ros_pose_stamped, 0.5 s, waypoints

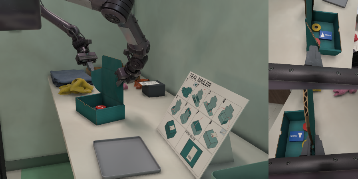R 491 -105 174, 0 75 -67, 100 1 1, 7. L 473 142 189, 1 -75 -67, -100 -1 0, 0. Base. Camera -249 -1268 535, 56 78 -27, 82 -58 1
right_pose: {position: {x: 0.4907, y: -0.1048, z: 0.1743}, orientation: {x: -0.641, y: -0.650, z: -0.290, w: 0.288}}
right_gripper: {position: 0.0072}
left_pose: {position: {x: 0.4728, y: 0.1424, z: 0.1888}, orientation: {x: 0.647, y: -0.643, z: 0.292, w: 0.287}}
left_gripper: {position: 0.0000}
base: {forward: 0.0000, left: 0.0000, turn_left: 0.000}

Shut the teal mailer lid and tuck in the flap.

right_pose: {position: {x: 0.4699, y: -0.1050, z: 0.1683}, orientation: {x: -0.608, y: -0.674, z: -0.362, w: 0.211}}
right_gripper: {position: 0.0000}
left_pose: {position: {x: 0.4292, y: 0.0967, z: 0.1744}, orientation: {x: 0.608, y: -0.675, z: 0.360, w: 0.213}}
left_gripper: {position: 0.0004}
base: {forward: 0.0000, left: -0.0001, turn_left: 0.000}
